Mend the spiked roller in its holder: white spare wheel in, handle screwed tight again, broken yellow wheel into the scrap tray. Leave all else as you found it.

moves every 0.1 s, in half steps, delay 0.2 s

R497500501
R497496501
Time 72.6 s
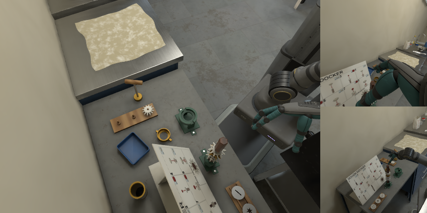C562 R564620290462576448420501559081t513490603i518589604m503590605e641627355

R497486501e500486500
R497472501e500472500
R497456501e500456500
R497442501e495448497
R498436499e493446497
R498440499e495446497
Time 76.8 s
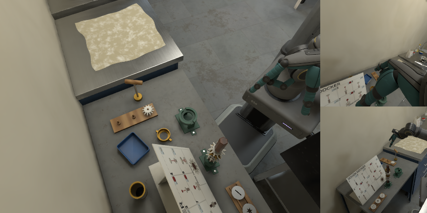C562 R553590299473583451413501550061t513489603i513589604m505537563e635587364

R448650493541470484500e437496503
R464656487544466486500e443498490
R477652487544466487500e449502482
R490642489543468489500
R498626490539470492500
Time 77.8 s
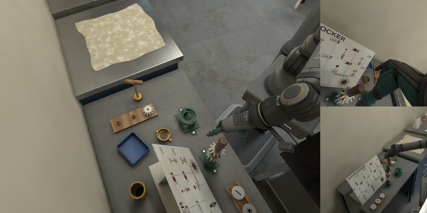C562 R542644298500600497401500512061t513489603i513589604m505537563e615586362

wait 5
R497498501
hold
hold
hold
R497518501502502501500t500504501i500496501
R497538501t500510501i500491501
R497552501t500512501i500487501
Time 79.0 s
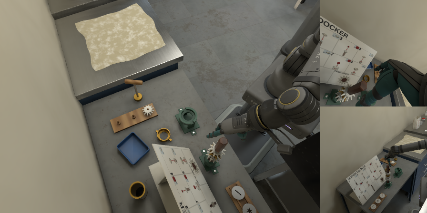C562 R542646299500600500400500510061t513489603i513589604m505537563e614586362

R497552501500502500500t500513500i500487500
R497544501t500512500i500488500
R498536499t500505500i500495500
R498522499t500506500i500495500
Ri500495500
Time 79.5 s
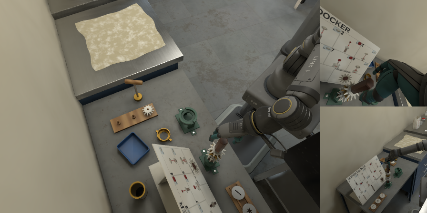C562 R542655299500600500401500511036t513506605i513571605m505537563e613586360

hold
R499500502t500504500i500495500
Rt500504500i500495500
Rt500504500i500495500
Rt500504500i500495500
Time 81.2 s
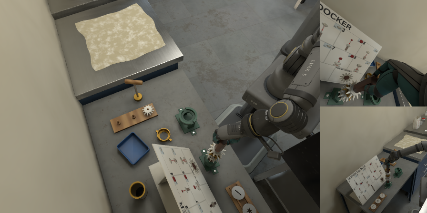C562 R542658299500600500401500511009t513523604i513552605m505537560e612586359

hold
hold
Rt506541476m500500498
hold
Rm500500498
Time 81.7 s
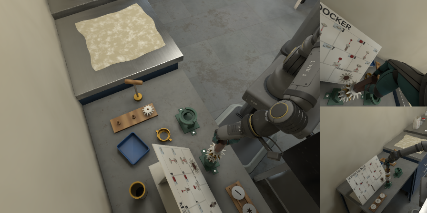C562 R542657299500600500401500512009t513524604i513553605m505537555e612587359

R499500502500476500500
R499500502501436498500
R501500503499402497500m500501499
R499500502499392497500
R497498501498398499500
R496498500499404502500t497540476i510459471
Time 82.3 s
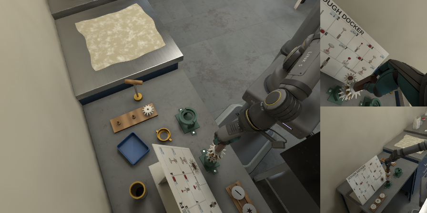C562 R542658299501600501403501476008t519524604i513553605m505538553e615586363

R498498499499406502500
R499498497499404502500t491538477i509459472
R499498497497402501500
R499498497498390499500
R499498497498372499500t492538477i509458470
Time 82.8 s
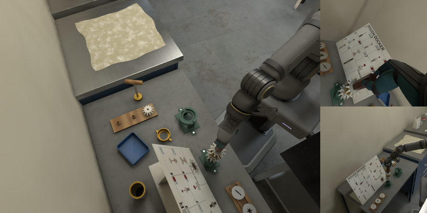C562 R542658299500600502440501420007t524526603i513553605m505538553e615585366

R497498496498356499500i510456469
R496498498496348498500
R496498500499346497500t502537478i509455468
R496498503499346497500
R496498503501348498500
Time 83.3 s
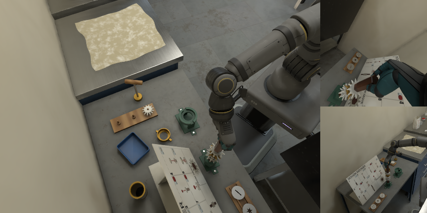C562 R542657299499600500531501405008t508526603i513555605m505538553e601589358

R496498503501348498500t510537479i508457469
R497498501502368501500
R499498502502394501500t513535482i506461475
R499496502502432501500t506517495i502480493
Rt501500500i500501500
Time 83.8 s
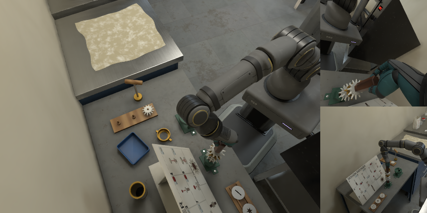C562 R542658299500600499598500480007t503526602i515553604m505538553e581605346

Rt501500499i499503500
Rt500500499i498503500
Rt500499500i499502500
Rt500497500i500503500
Rt505490501i499509500m500499504
Rt508492501m500500505
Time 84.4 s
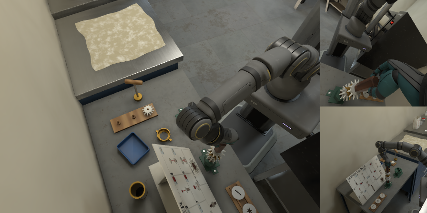C562 R542657299500600500600500502011t502523602i515556605m505538553e578610342

Rt508495501m500500505
Rt505499501i499501500m500500505
R499500502500512500500t503500501i499498500m500499504
R499502502500554500500m500499503
R501502503500598500500
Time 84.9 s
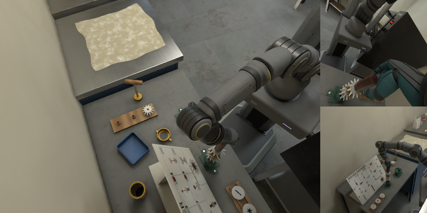C562 R542657299500600500600500502024t511515604i514565605m505537559e578610342

R501498503500630500500m500500501
R501498503500642500500
R500498500500644500500
R499498502499646502500
R499498502499646502500
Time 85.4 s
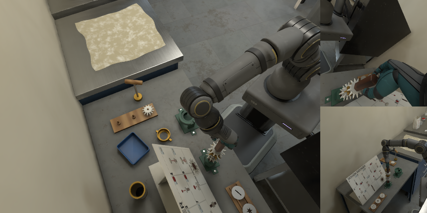C562 R542658299500600501581501441022t512515605i513563605m505536562e585599351

R499498502499644502500
R499498502497642501500
R499498502499636502500
R499498502499622502500
R498498499499608502500
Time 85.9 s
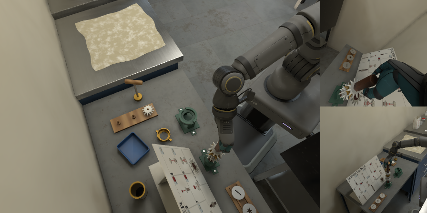C562 R542658299500600502490502401022t512515605i513563605m505536562e606587361

R499498497498598504500
R499496497498592504500
R497496496498592504500
R496496498501594503500
R495498497501608503500
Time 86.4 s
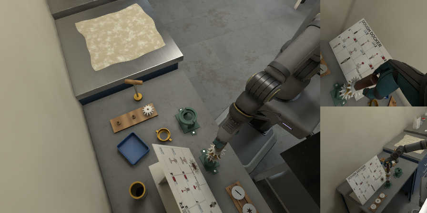C562 R543658299501600501421502438022t512515605i513563605m505536562e617585366

R495498497501624503500
R495498497500638504500
R496496500502644505500
R497498501503646504500
R500500500502646501500
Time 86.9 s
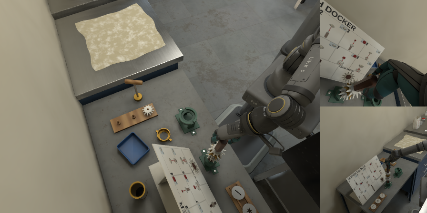C562 R542658299502600500401502513022t512515605i513563605m505536562e612587359

R500500500502644501500
R500500500503642499500t501502500i500498500
R502500501503620499500t501505500i500496500
R502502501501594498500t500505500i500496500
R502500501501558498500t500505500i500496500
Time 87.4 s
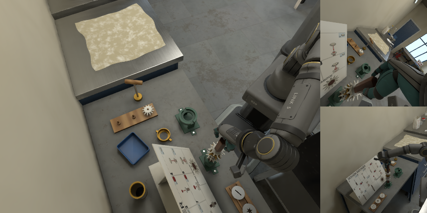C562 R542657299499600499462500593021t512516605i513563605m505536562e597597340

R500500500501524498500t500504500i500496500
R500500500500468500500t500504500i500496500
R499500502500414500500t500505500i500496500
R499498502500376500500t500501500i499500500
R500498500500360500500t500506498i501494498m500500499
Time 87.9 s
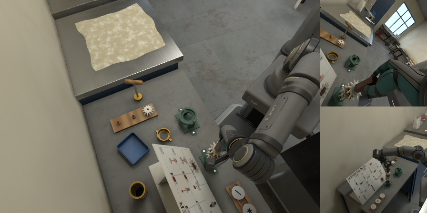C562 R542658299500600500500500600012t513522605i513557605m505536562e592604335

R500498500500356500500t500512496i502488496m500500497
R500498500500354500500t500515495i502484495
R501498503500354500500i501488497m500500497
R500498504500356500500t500513496m500500497
R500498504500366500500t499514496i502489497
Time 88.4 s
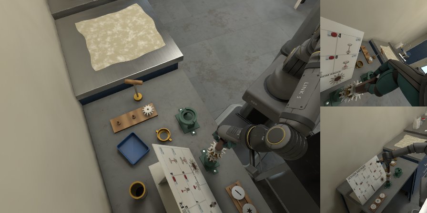C562 R542658299500600500418501558006t514526604i513552604m505536560e605590350

R500498504500376500500i502488496m500500497
R498500504500386500500
R496498505497396501500
R493498506497402501500m500500498
R491498505497406501500
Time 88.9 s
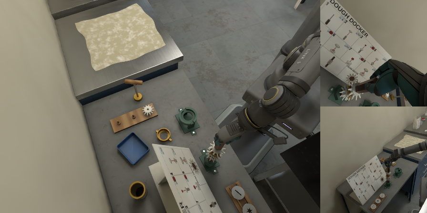C562 R543658299501600501406502466005t515527604i513552604m505537555e616585364

R492500503497402501500
R490498502497398501500t497514495m500501499
R491498500496388498500
R491498500496374498500
R491498500496364498500
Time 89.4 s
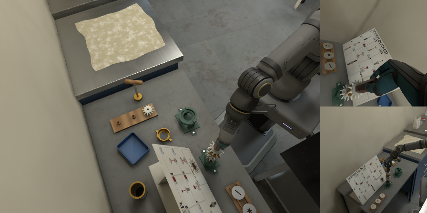C562 R543658299500600502451502413005t515527604i513552604m505537553e614586365

R492498498496358498500
R494498499496356498500
R494498499498354499500t496514495
R494498499499354497500
R494498499499354497500
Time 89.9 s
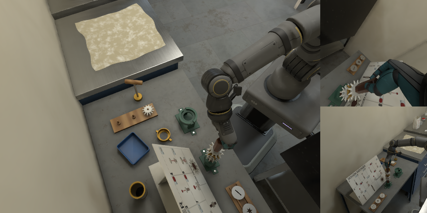C562 R543657299499600501543501410005t515527604i513552604m505538553e596592356

R496498498499370497500
R497498496501394498500
R499498497501428498500t498507498i501493498
Rt501500500i500499500
R501498498500484500500t500499500i500501500
